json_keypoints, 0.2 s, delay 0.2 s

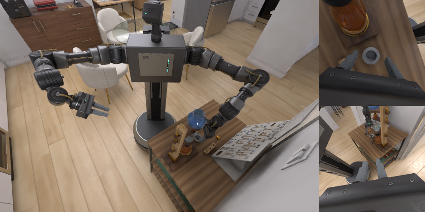R 485 -247 379, -7 80 -60, 100 8 0, 24. L 449 302 77, -1 -34 -94, -100 3 0, 79. Base. Camera 921 3 953, -64 2 -77, 1 100 2
{"right": {"points": [492.8, -342.6, 450.6, 462.9, -248.5, 379.0, 506.5, -244.9, 378.8]}, "left": {"points": [450.4, 343.4, 189.7, 399.4, 303.6, 77.3, 497.8, 300.7, 76.8]}, "base": [0.0, 0.0, 0.000]}

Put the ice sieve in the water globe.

{"right": {"points": [492.9, -342.9, 450.5, 463.0, -248.8, 379.0, 506.6, -245.3, 378.8]}, "left": {"points": [449.0, 343.1, 176.3, 399.4, 302.9, 63.3, 497.9, 300.9, 63.8]}}
